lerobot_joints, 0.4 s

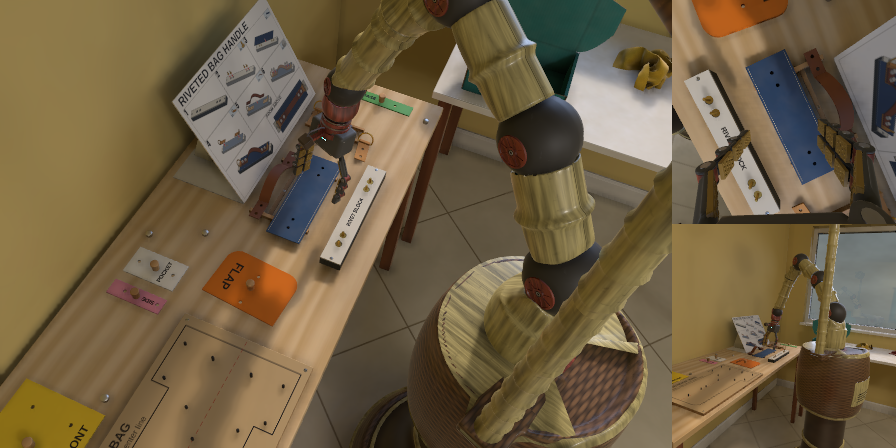R joints 8 37 11 104 21 28 62, 598 -34 70, 3 17 -99, 100 1 4, 104. Torso joints 266. Base. Camera -32 624 1172, 38 -45 -81, -69 -72 7
{"j1.pos": 8.3, "j2.pos": 37.3, "j3.pos": 10.6, "j4.pos": 104.4, "j5.pos": 21.2, "j6.pos": 28.3, "j7.pos": 62.4, "grip.pos": 79, "t1.pos": 265.7, "forward.pos": 0.0, "left.pos": 0.0, "turn_left.pos": 0.0}

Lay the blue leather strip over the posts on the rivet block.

{"j1.pos": 2.7, "j2.pos": 39.3, "j3.pos": 9.8, "j4.pos": 102.1, "j5.pos": 6.9, "j6.pos": 28.8, "j7.pos": 65.8, "grip.pos": 79, "t1.pos": 265.7, "forward.pos": 0.1, "left.pos": 0.0, "turn_left.pos": 0.0}
